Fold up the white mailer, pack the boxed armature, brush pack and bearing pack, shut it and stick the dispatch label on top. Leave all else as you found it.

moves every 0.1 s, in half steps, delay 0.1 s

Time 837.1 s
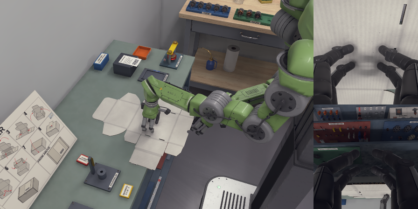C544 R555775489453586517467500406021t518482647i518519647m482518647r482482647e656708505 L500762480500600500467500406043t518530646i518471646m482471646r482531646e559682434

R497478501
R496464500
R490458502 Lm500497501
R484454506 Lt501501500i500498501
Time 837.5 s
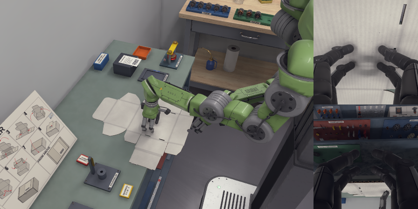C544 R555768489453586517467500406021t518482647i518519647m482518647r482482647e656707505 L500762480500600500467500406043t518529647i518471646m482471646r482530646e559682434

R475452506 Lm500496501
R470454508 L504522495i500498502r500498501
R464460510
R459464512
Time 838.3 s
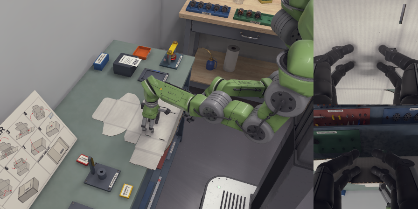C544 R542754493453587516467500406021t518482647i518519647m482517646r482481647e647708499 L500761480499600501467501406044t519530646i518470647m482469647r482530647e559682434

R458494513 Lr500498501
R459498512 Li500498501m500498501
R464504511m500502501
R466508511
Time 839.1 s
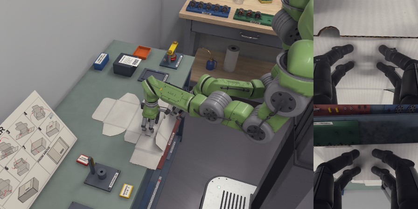C544 R531756497453586516467500406021t518482647i518519647m482518647r482482647e637710496 L500761480499600501468501405044t519530646i518470647m482469647r482530647e559682434

hold
R495504502
hold
Rr500499500
Lm500500501
R500494500t500495500i500505500m500508501r500493500
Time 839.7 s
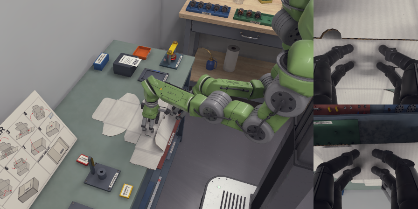C544 R531756497452586516467500406021t518482647i518519647m482518646r482482647e636710496 L500761480499600501468500405044t519530646i518470647m482469647r482530647e559682434

R509476500t500489500i500510500m500515501r500486500
R515462501499502497500t500488500i500511500m500519500r500487500 Lm500501500
R514456502m500516499r500492500
R509448518490512493500m500511499
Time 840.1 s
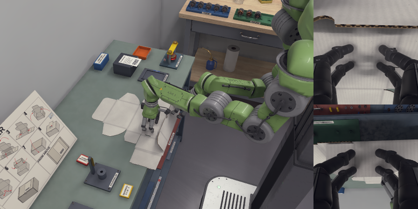C544 R533751497453587516467500406038t518472647i518527647m482529647r482471647e638709497 L500761480499600501467500405044t519530646i518470647m482469647r482530647e559682434

R506440538475530484500
R502442556463544476500m500501500e429476500 L510514494
R497458563456552470500m500494501e414472508 L515496492499500497500e506502496
R492472565451556468500m500492501 L529484490498498499500i500498501r500499500
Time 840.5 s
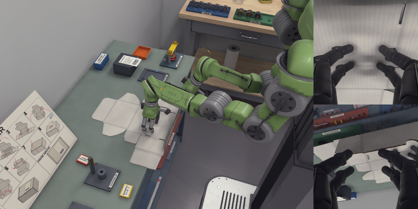C544 R535738506467594507445487418045t518469647i518530647m482539646r482469647e626704497 L501761480500600500467500405045t519530646i518469647m482470647r482528647e560682433

R492484565448558464500m500493500 L545480484i500501500
R490490564448562464500 L556486480r500501499
R483492565446566464500 L556496480i500502499
R474494563442566464500 L543508485r500502500
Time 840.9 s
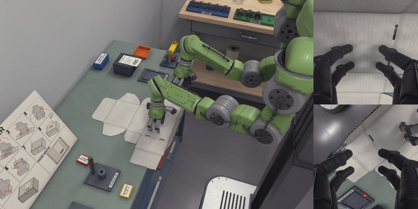C544 R532736519489597478411481458045t518469647i518530647m482532646r482469647e606691507 L510759477499600500468500405045t519530646i518469647m482470647r482528647e570685427

R469498561440568463500 L527516490
R464504554443568462500 L512518494
R462506542442568464500 L504518497
R464506529446568464500e457472572 L503514499
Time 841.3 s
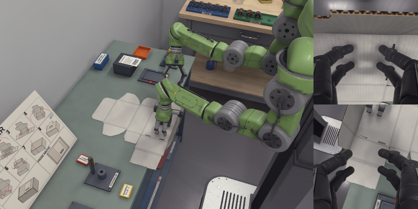C544 R525735531495581441401503512045t518469647i518531647m482531646r482469647e590678526 L515761475500600500468500405043t519530646i518471646m482471647r482530647e573686425

R465508517456568462500e471502552 L504516495e496498503
R465516508464566459500e490510522 L505514494501500503500i500498501e504500497
R463524504468562460500 L505514494503500508500t499499500m500498500
R464532501470556461500 L508516493507500519500r500499500
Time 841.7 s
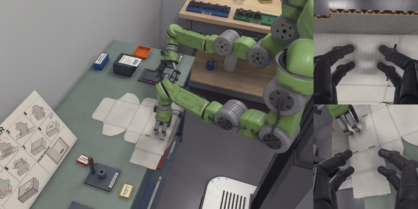C544 R517736535481561423424540551045t518469647i518531647m482531646r482469647e585677536 L515762476497600501468500405043t519530646i518472646m482471646r482531646e574686424

R466534497472554465500 L510516494511500532500i500497501
R468536494477550469500 L512518493512500539500m500498501
R469538490479544470500 L511518492513500542500r500499501
R470536488480540473500 L508518493512500535500i500497502
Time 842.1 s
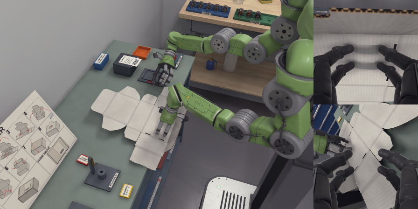C544 R510741535468552421456565561045t518469647i518531647m482531646r482469647e583677538 L515762475477597508468500405043t518530646i518471646m482471646r482530646e585691417

R470536488482540474500 L504516495508500526500t500500501m500498501r500499501
R474532481484530482500t500504500i500496500m500496500r500504500 L502516496504500515500i500497502m500498501
R479524470492516494500t500508498i500488497m500489498r500511498
R481518460496506500500t500502500i500497500m500499500r500502500 L499516497i500496502m500497501
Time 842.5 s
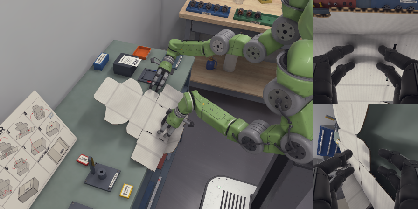C544 R504747533456547424485580558044t518470647i518530647m482531646r482469647e582680538 L516762475457589515468500405042t518529647i518471646m482471646r482530647e593694409

R482512454495500502500t500504500i500497500m500496500r500504500
R479508450494496504500t500503501i500497501m500497501r500503501
R480508449492496503500t500504500
R482508454492498503500t500505500i500495500m500492500r500505500 Lt500501500
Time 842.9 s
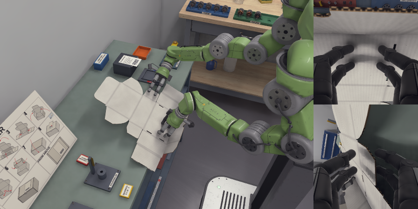C544 R499749522455543422485583554030t518477647i518523646m482524646r482476647e580682533 L516762475457589515468500405042t518529647i518471646m482471647r482530647e594694409

R484508459495498502500t500505500i500495500m500495500r500505500 Li500495502
R486506473496498503500t500505500i500495500m500495500r500505500
R494504488t500505500i500496500m500496500r500505500 Lt501501500
Rt500505498i500493497m500493497r500508497 Lm500497501
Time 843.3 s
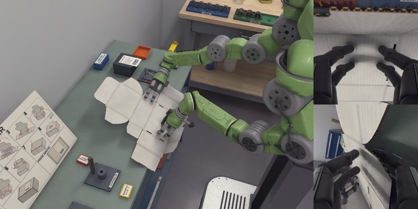C544 R496751515455539419482585550018t518482647i518517647m482518646r482482647e577683531 L516762475457589515468501405042t518529647i518471646m482471647r482530647e594694409

R500500500t500511495i500483493m500483493r500517493
Rt500515492i500477488m500477488r500523488 Li500494502
R499498497502500505500t500508497i500488495m500488495r500511495 Lr500499500
R501494494505498513500t500504499i500494497m500492497r500507497e526526482 L498516499497500496500
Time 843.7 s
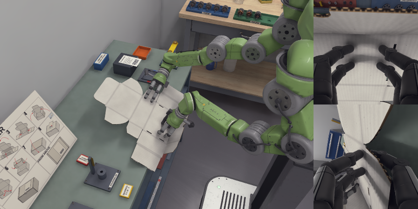C544 R496750515455538419482585550000t518490643i518506642m482508643r482492643e578684530 L516762475457589515468501405043t519530647i518471647m482470647r482530647e594694409

R500494491508494521500t500503499m500493497r500506498e530536479 L496516498495500491500m500496501
R500498491510490525500t500502499i500495498m500494497r500504498 L496514498494500484500m500496500r500499500
R500502491513488524500t500499500i500496498m500496498r500502499 L494514499491500478500t499500500i500493501
R502508492517486524500t500498501i500497499m500496499r500501500 L494516499489500473500m500496501
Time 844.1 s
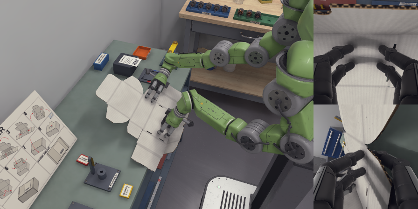C544 R497749514453536419466577554001t518491643i518508643m482509643r482492643e582689528 L516761475464592513468501405045t519530647i518469648m482471646r482530646e590693412

R506512492518484526500m500497499 L494516499490500471500i500496500
R508514493521482530500t500501500i500495498m500495498r500502499 L494516499490502471500i500500499m500496502
R510516494525480532500i500493497r500503499 L494518499491500472500i500504499
R512516493528478535500 L494518499490500473500i500505499r500498502
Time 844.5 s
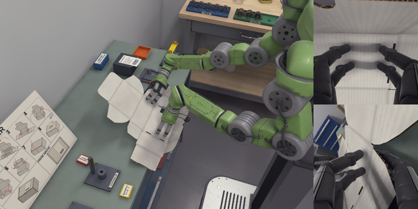C544 R497751513455538419448562559006t518490644i518512645m482509643r482492643e582691527 L516761475479598507468500405049t518530647i518465648m482470645r482530645e583690418

R512516493531476541500t500499500m500496498r500502499 L495520497491500476500m500496503
R515516492535474548500t500499500i500492497 L495518497493500477500
R517514492537472557500t500494503i500503502m500507503r500492504 L497518496493500481500m500496503r500499502
R520508492539472567500i500504503m500508504r500490505 L502516496496500489500
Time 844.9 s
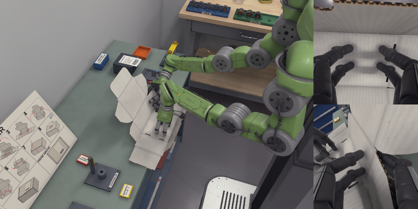C544 R500755512456543421421523557006t518490644i518513645m482509643r482492643e588697524 L515761475497600501468500405044t518530647i518470647m482470646r482530646e573686425

R521504492541472573500m500509504
R519500493541470573500m500505503r500498501
R514500493532478555500i500493499m500501501
R507504494516488527500i500491498m500498499r500502499
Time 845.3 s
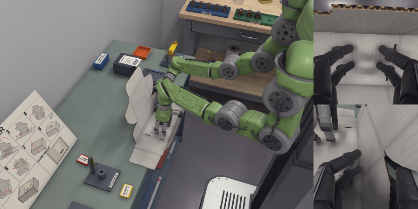C544 R504756512450541424414465538021t518485646i518522649m482518648r482483647e596704519 L515761476499600501468500405044t518530647i518470647m482470647r482529647e573686425

Ri500491497m500497498
Ri500490497 Lr500500501
R502504496i500490497
Ri500490497 Lm500495501
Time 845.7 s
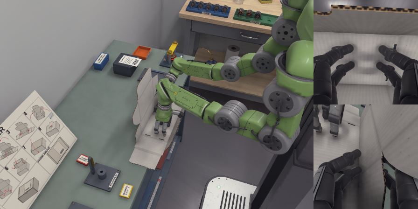C544 R504756512449541424416458534018t518485646i518519648m482515646r482484647e596704519 L515761476499600501468500405044t518530647i518470646m482470647r482529647e573686425

Ri500489496
R505506498500500500500i500489496r500502500 L500512496t500505499i500495500m500490500r500506500
R507512499500504500500i500489496 L496504498t500512499i500488500m500483500r500513500
R509514500i500489496 L491494500t500516500i500480500m500475499r500522500
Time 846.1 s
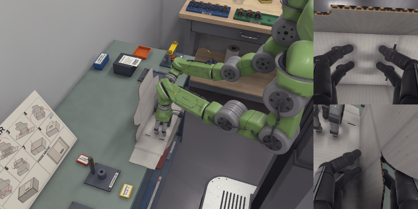C544 R504757512448540424416458535016t518485646i518517647m482515646r482484647e597704519 L514761475499600500468500405049t518533646i518468646m482468647r482530647e572686426

R507516499i500489496r500502499 L489484499t500516500i500477499m500471497r500529498
R505518498 L488476501t500516500i500482499m500480498r500523498
Ri500489496 L488476501t500517500i500485500m500488500r500516499
L489474499501498498500t500515500i500485500m500491501r500512500
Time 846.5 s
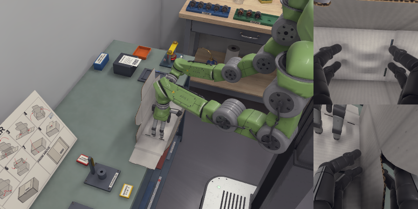C544 R504757512447541425417458536015t518485646i518516647m482515646r482486646e597704519 L512758475500600500468500405094t518554646i518444646m482438645r482559646e570684427

Ri500489496 L493472497502494496500t500516500i500484500m500489501r500513501
L493468488504486491500t500515498i500484497m500486498r500515498
Rr500500501 L491462476506478483500t500517494i500484494m500485494r500516494
L489456464508472477500t500518490i500483490m500484490r500516490
